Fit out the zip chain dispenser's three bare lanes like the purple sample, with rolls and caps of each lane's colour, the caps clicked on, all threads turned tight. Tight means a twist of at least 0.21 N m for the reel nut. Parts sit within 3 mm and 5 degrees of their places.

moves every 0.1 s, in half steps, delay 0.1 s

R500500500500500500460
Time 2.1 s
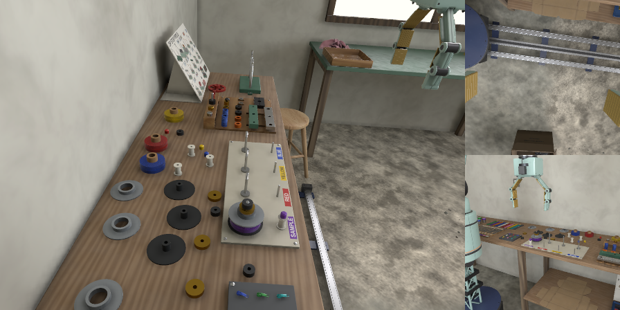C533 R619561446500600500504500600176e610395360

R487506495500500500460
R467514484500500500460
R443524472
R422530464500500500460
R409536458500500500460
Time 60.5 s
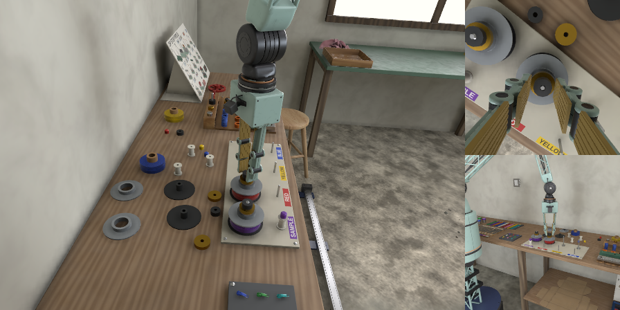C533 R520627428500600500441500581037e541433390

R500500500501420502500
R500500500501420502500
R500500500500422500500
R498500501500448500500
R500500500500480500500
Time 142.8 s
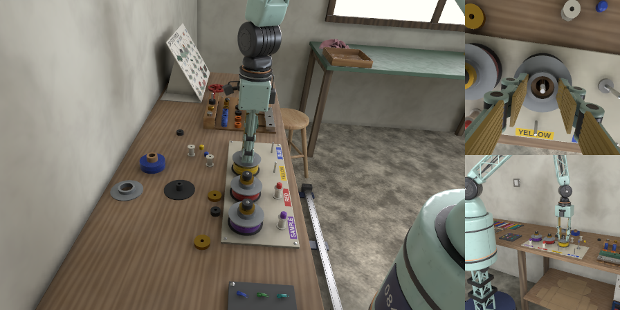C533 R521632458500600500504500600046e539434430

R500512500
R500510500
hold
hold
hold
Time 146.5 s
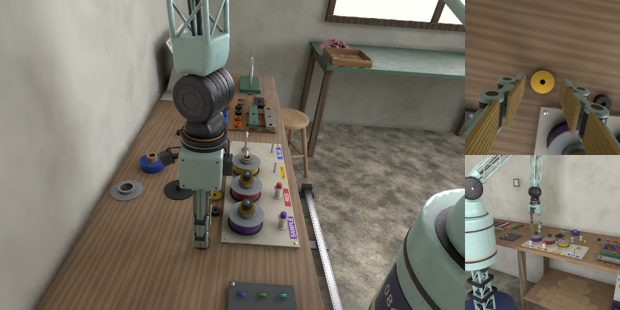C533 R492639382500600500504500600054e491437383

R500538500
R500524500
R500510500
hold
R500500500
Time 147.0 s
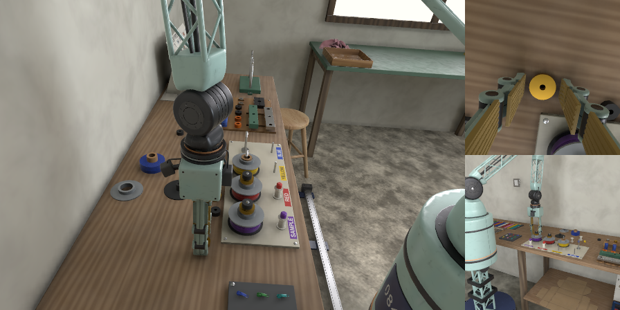C533 R491646383500600500504500600054e487443385

R500500500500500500476
hold
hold
hold
hold
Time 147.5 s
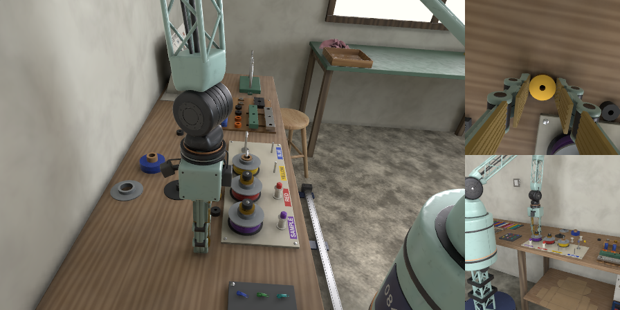C533 R491646383500600500504500600039e487444385

hold
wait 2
R504478509
R510454524
R521438550
R528438575
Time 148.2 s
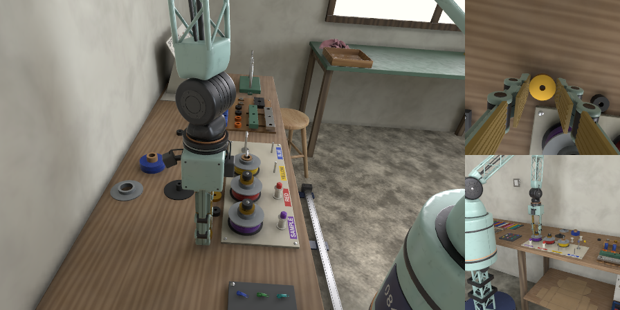C533 R494638388499600500504500600039e496435387

R535444594
R537450597
R535458598
R535460603
R537466608
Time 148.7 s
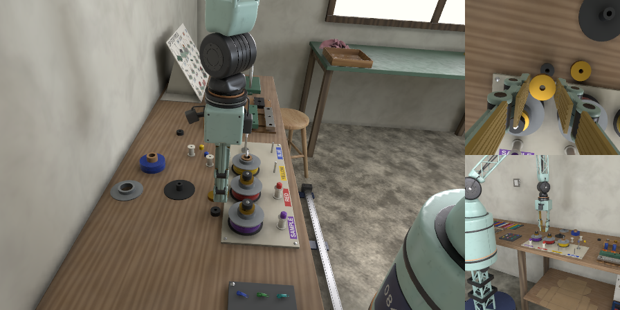C533 R503625413500600499504501600039e518424401

R539472607
R543476606
R543480606
R541488607
R542494604
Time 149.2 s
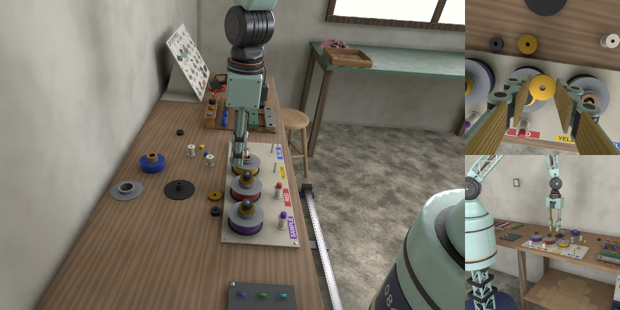C533 R514619441499600498504502600039e536422415

R536502591
R529510574
R518518549
R509520527
R503514507
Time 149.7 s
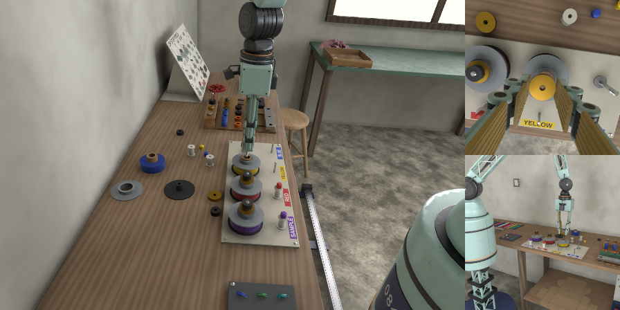C533 R521622458500600499504501600039e543426425

hold
R499502498
hold
hold
hold
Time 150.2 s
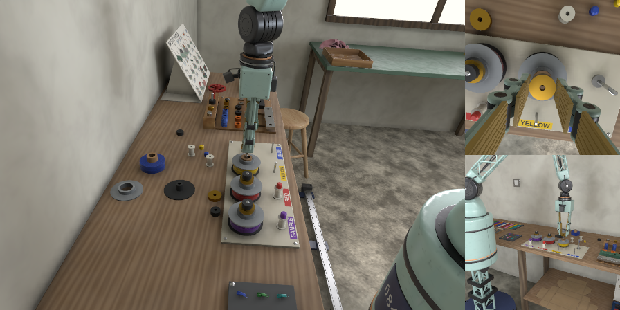C533 R521623458500600500504500600039e542427425

hold
R499502498
R499504498
R498508501
R500510500
R500512500
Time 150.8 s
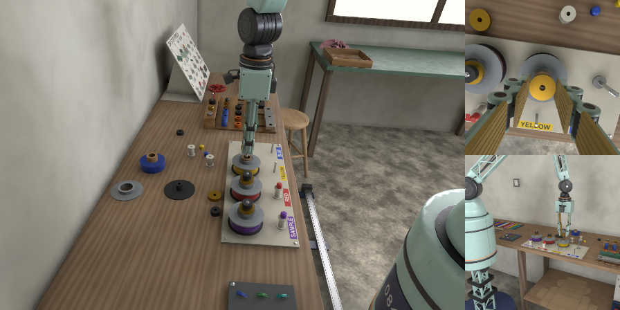C533 R520624458500600500504500600039e541428426

R500512500
R500510500
R500510500
R500510500
R500512500
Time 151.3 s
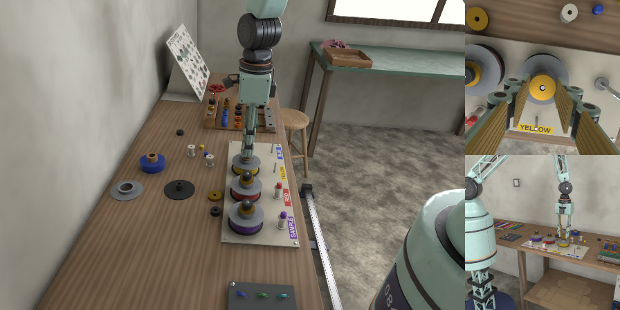C533 R521627458500600500504500600039e540431427

R500512500
R500512500
R500510500
R500508500
R500506500
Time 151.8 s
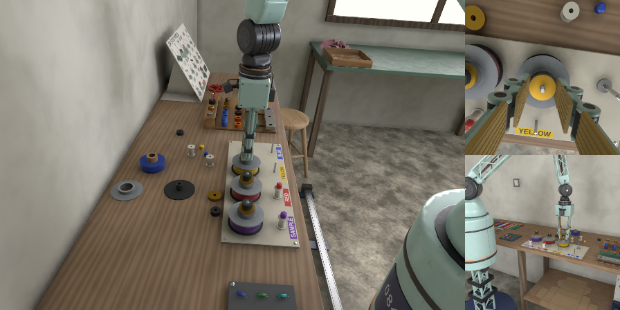C533 R521630458500600500504500600039e539433429

R500502500
hold
hold
R500500500500500500513
hold
hold
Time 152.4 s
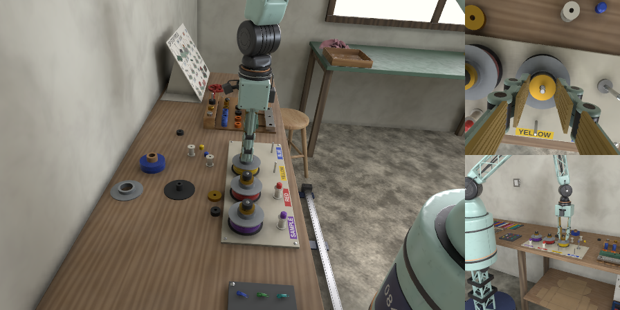C533 R521631458500600500504500600047e539433429

hold
hold
hold
R498480496
R496460491500500500490
R487450469
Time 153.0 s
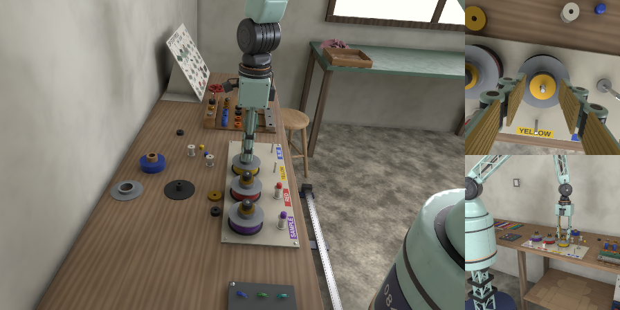C533 R520627458500600500504500600052e540430426

R475456446
R464470424
R462486410
R458504407
R458514407
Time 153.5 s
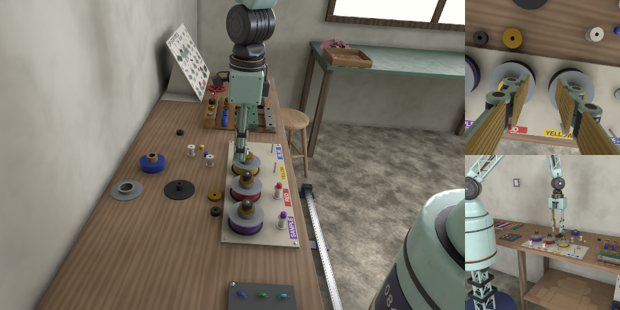C533 R511620438500600501504499600043e532422412

R458524407
R459534409
R462544416
R468550424
R476554443
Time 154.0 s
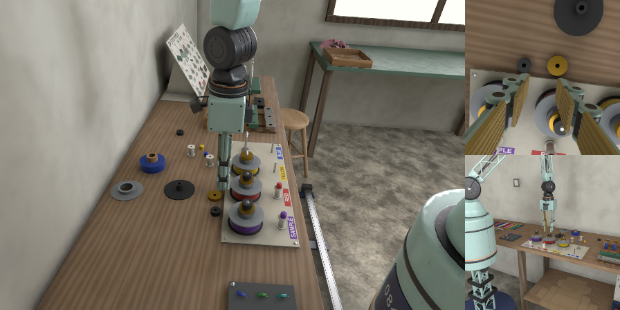C533 R501630415500600501504499600043e514428403

R482552462
R490542481
R495526493
R497512499
hold
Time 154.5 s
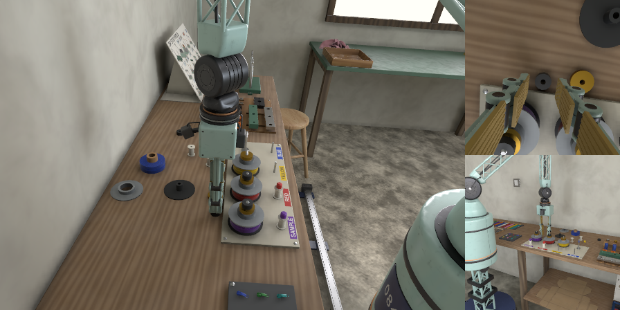C533 R499639409500600500504500600042e506437404

hold
hold
R501516502
R500534500
R498536501
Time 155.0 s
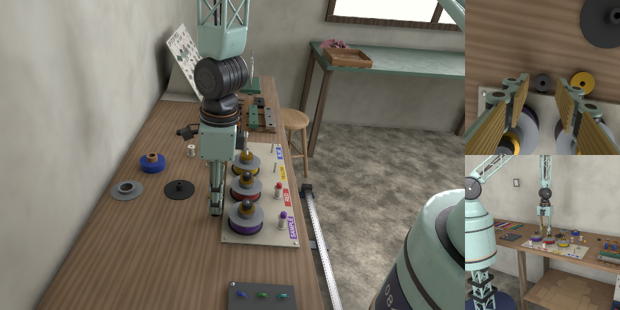C533 R499642409500600500504500600043e504440405

R500524500
R502512499
hold
hold
R500500500501500502476
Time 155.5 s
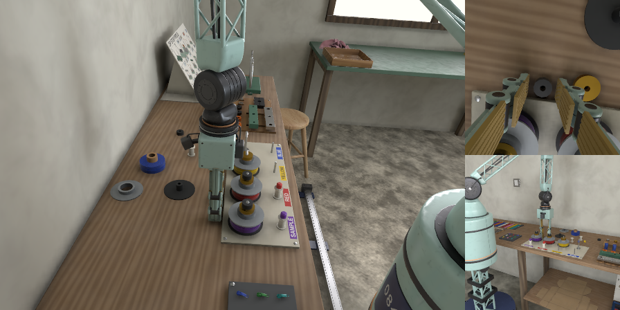C533 R499646409500600500504500600043e502443407

hold
R500500500500500500500
hold
hold
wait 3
R502486504
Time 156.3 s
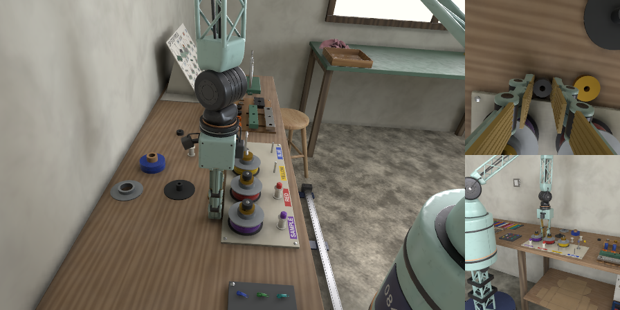C533 R498646409500600500504500600027e502443407

R503470507
R510452519500490500500
R516444532500476500500
R521440545499460498500
R523444553499446498500
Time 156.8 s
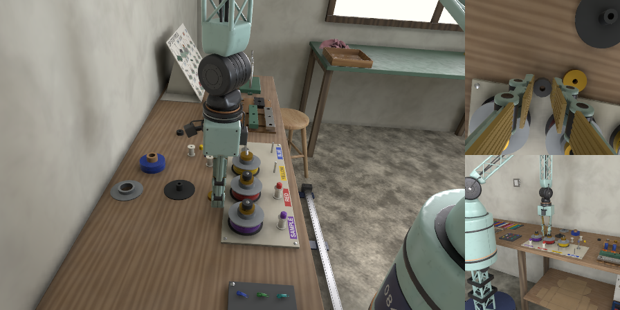C533 R501635414499600501491499600027e513432406

R524448562499436498500
R528452566500428500500
R528458566500426500500
R529466564500428500500
R529470564502428499500
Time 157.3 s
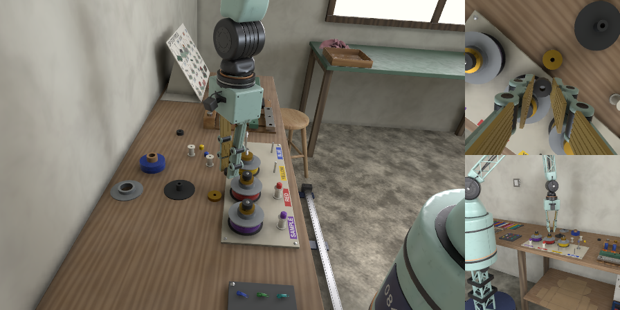C533 R508623430499600499436500577027e529423411

R531474563504428498500
R530480566504430498500
R530484566502430499500
R530490566502430499500
R528500562502432499500
